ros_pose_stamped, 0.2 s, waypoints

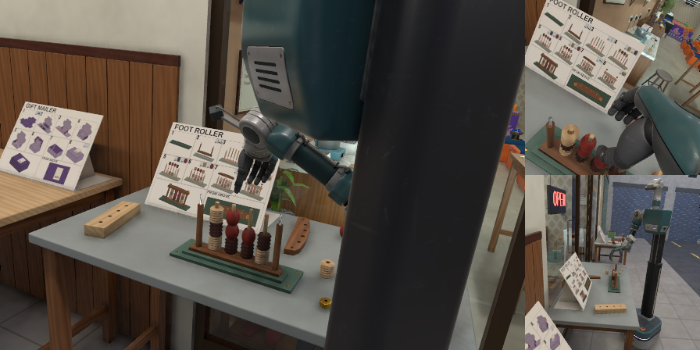R 481 -37 220, 28 15 -95, 79 -60 13, 49, tips 15 15 124, 21 79 126, 4 78 125, -13 79 122, -28 81 109. Base. Camera -362 271 504, 88 -38 -28, -36 -93 9
pose: {position: {x: 0.4814, y: -0.0373, z: 0.2196}, orientation: {x: -0.881, y: -0.446, z: -0.159, w: 0.006}}
gripper: {position: 0.0489}
thumb: {thumb_x: 0.0149, thumb_y: 0.0147, thumb_z: 0.1242}
index: {index_x: 0.0212, index_y: 0.0789, index_z: 0.1256}
middle: {middle_x: 0.0041, middle_y: 0.0784, middle_z: 0.1254}
ring: {ring_x: -0.0127, ring_y: 0.0794, ring_z: 0.1217}
little: {little_x: -0.0278, little_y: 0.0814, little_z: 0.1089}
base: {forward: 0.0000, left: 0.0000, turn_left: 0.000}

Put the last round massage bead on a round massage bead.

pose: {position: {x: 0.4794, y: -0.0384, z: 0.2246}, orientation: {x: -0.883, y: -0.462, z: -0.087, w: 0.005}}
gripper: {position: 0.0488}
index: {index_x: 0.0211, index_y: 0.0796, index_z: 0.1256}
middle: {middle_x: 0.0042, middle_y: 0.0778, middle_z: 0.1254}
ring: {ring_x: -0.0126, ring_y: 0.0792, ring_z: 0.1216}
little: {little_x: -0.0274, little_y: 0.0807, little_z: 0.1089}
base: {forward: 0.0001, left: 0.0001, turn_left: 0.000}
